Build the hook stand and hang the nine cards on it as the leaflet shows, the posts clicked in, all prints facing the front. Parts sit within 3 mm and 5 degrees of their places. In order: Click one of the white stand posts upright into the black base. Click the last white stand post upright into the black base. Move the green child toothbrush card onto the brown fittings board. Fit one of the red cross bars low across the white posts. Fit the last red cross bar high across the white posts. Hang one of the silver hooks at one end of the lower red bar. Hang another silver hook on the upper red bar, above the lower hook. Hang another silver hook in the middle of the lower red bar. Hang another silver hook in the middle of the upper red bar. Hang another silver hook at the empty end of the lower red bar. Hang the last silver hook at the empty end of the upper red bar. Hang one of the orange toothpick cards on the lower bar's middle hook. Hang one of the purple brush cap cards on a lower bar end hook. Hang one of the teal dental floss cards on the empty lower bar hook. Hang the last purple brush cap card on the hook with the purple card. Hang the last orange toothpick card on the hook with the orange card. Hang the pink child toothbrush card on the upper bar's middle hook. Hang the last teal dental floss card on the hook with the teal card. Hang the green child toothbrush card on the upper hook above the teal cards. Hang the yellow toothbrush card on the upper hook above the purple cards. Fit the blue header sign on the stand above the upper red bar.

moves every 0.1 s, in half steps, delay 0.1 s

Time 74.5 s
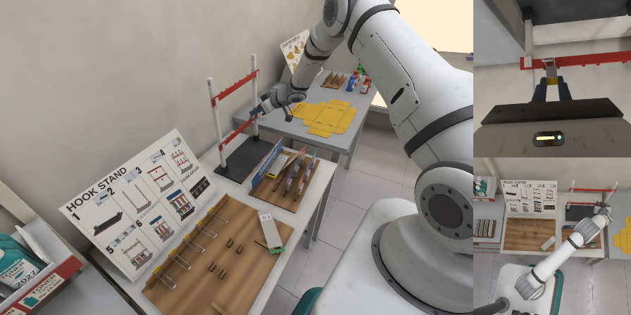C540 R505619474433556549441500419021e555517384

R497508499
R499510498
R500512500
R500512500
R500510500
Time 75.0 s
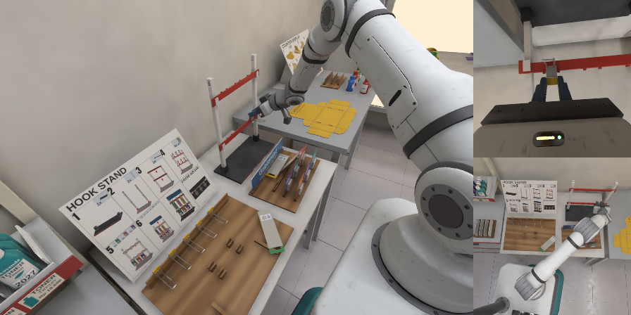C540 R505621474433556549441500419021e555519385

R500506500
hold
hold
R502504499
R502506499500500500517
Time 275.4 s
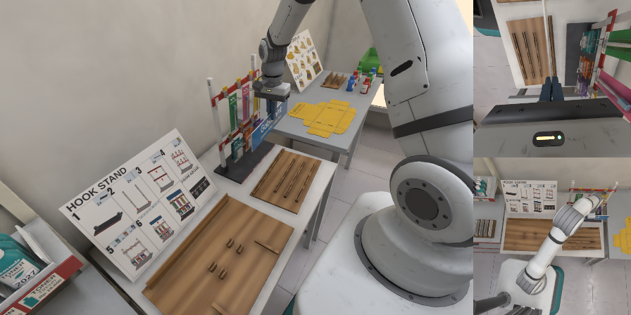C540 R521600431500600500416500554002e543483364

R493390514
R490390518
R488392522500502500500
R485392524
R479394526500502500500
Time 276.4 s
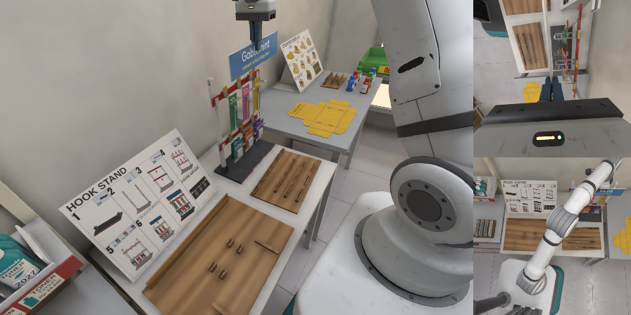C540 R508545445500600501418500557002e542478357

R423500557
R435520547
R457522533
R474516519
R489508509
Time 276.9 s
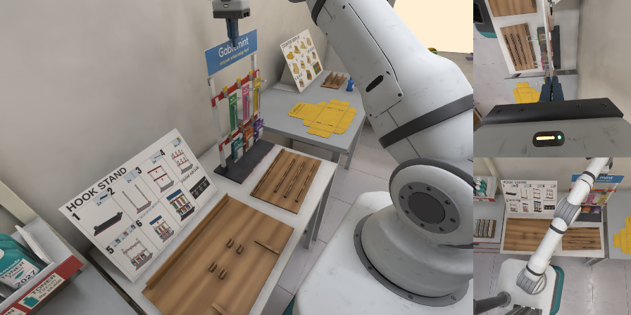C540 R491546457500600500418500557002e530498373

hold
hold
hold
R500502500500502500500
R501504502
R501506502
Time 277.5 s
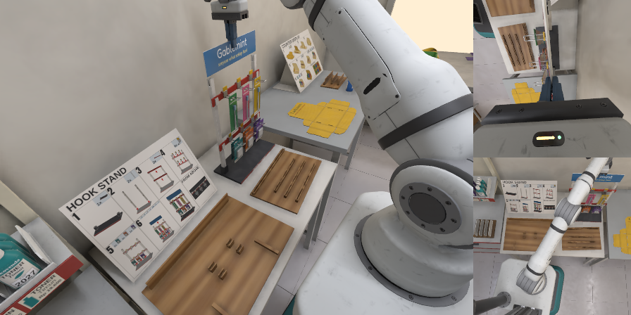C540 R491547458500600500418499558002e529500374

R501506502501500502500
R500508500
R500508500
R500508500
R500510500
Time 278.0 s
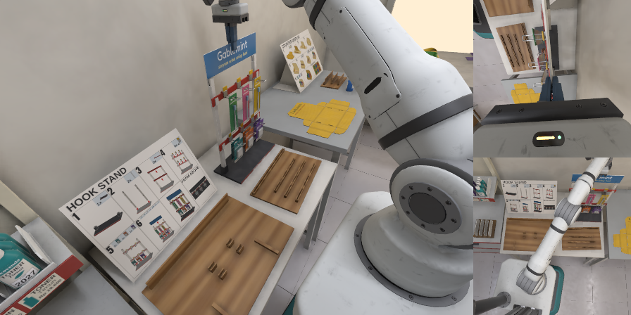C540 R491549458499600501419499558002e530500374

R500512500
R500514500
R500516500
R500514500
hold
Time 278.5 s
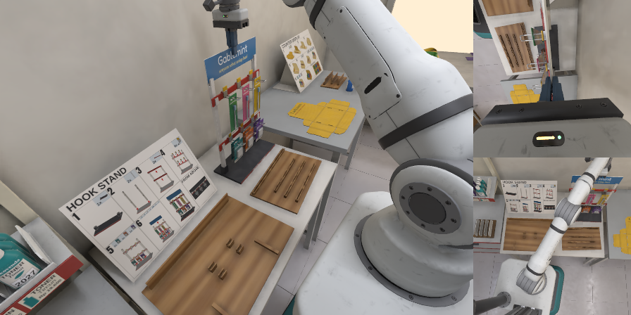C540 R491553458499600501418499558002e530500374

R500502500
hold
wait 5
R498504501
R498508501500500500524
hold
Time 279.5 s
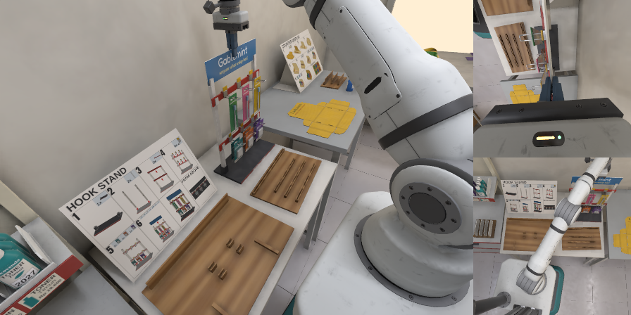C540 R491554459499600501418499558002e530500374

hold
hold
hold
hold
hold
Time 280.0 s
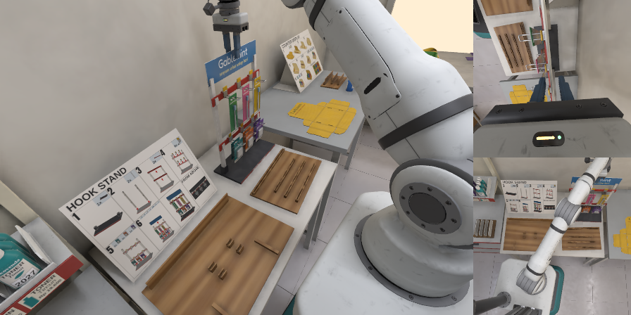C540 R490555459499600501418499558026e530500374

hold
R502488499
R503474498
R510464493
R515460486
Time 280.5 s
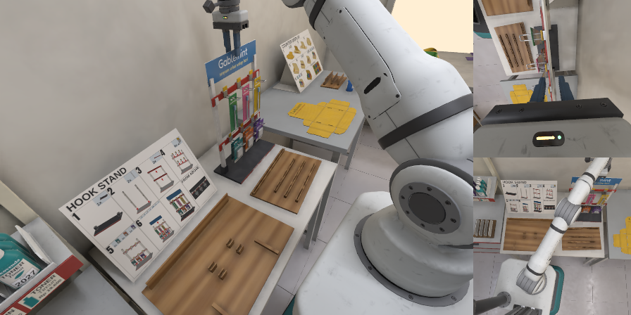C540 R491553459499600501418499558026e530500374

R519470464
R517486439499500498500
R507492412
R493492395
R483490389
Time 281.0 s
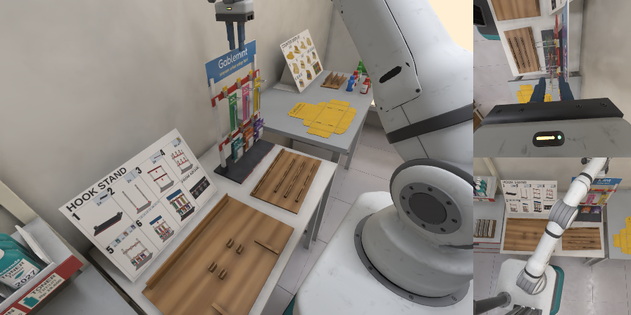C540 R494547446500600501419499558026e534485362

R480490389
R477490391
R474490390
R474490390
R475490392
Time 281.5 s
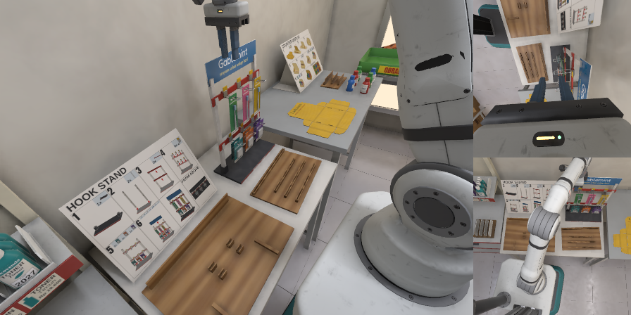C540 R489544416500600501419499558026e538468339

R476492404
R478492419
R485494443
R492496465
R497500485
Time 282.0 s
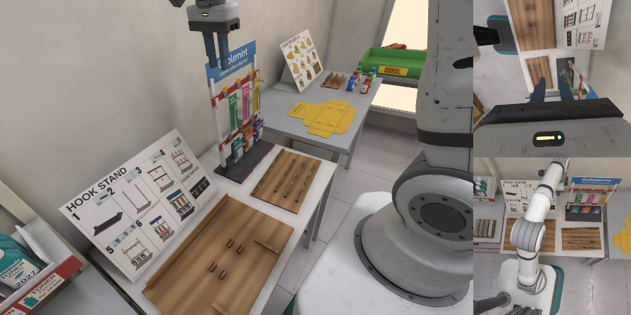C540 R483542392500600501419499558026e542462324

hold
hold
R500498500501500502500
hold
R500500500500500500500
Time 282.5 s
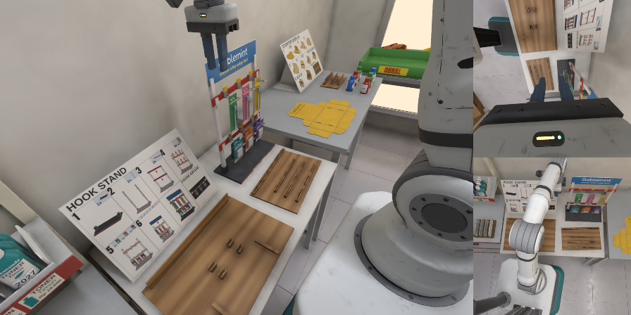C540 R483542390499600501419499558026e542461322

hold
hold
hold
hold
hold
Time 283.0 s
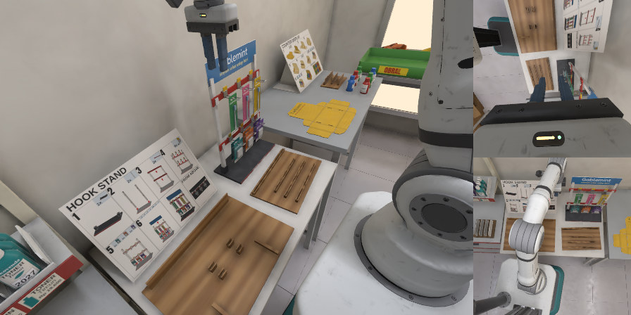C540 R483543390499600501419499558026e542461323

hold
hold
hold
hold
hold
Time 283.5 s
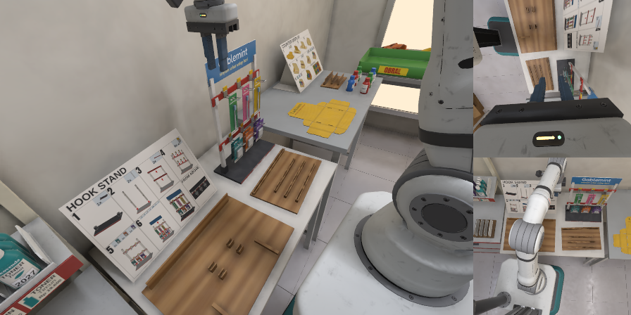C540 R483543390499600501419499558026e542461323

hold
hold
hold
hold
hold
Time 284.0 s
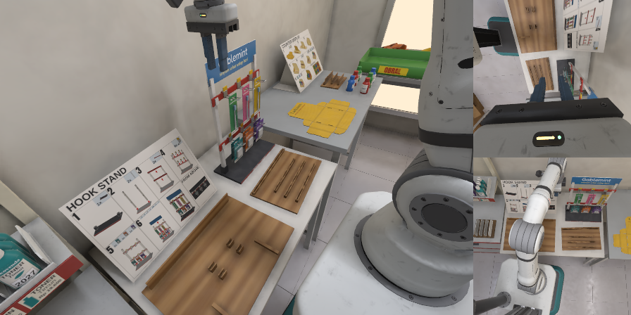C540 R483543390499600501419499558026e542461323

done
